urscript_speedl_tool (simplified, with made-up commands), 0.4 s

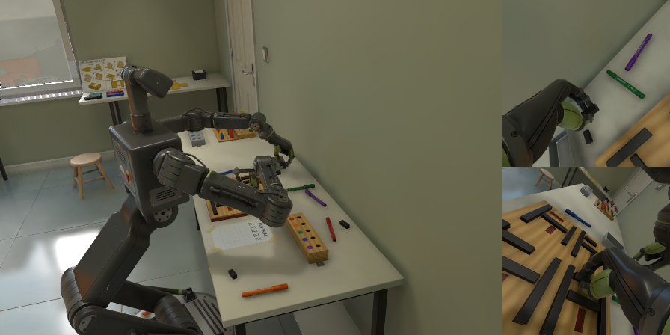R -37 795 1482, -3 99 15, -19 -16 97, 10, tips 14 33 124, 23 58 126, 7 58 126, -10 43 56, -22 42 51. L 93 748 1638, 0 100 -1, -100 0 1, 10, tips 15 -35 124, 23 -61 125, 6 -60 125, -10 -42 56, -22 -42 51. Base. Camera 832, -3 42 91, 100 7 0

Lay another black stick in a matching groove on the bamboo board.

right: speedl(in_tool([-0.001, 0.009, 0.006, 0.30, -0.01, 0.00]), a=5)
right: rq_move(255)
right: set_thumb([0.000, 0.000, 0.000])
right: set_index([0.000, 0.000, 0.000])
right: set_middle([0.000, 0.000, 0.000])
right: set_ring([0.000, 0.000, 0.000])
right: set_little([0.000, 0.000, 0.000])
left: speedl(in_tool([-0.001, 0.000, 0.000, 0.00, 0.00, 0.00]), a=5)
left: rq_move(255)
left: set_thumb([0.000, 0.000, 0.000])
left: set_index([0.000, 0.000, 0.000])
left: set_middle([0.000, 0.000, 0.000])
left: set_ring([0.000, 0.000, 0.000])
left: set_little([0.000, 0.000, 0.000])
set_base([0.000, 0.000, 0.000])
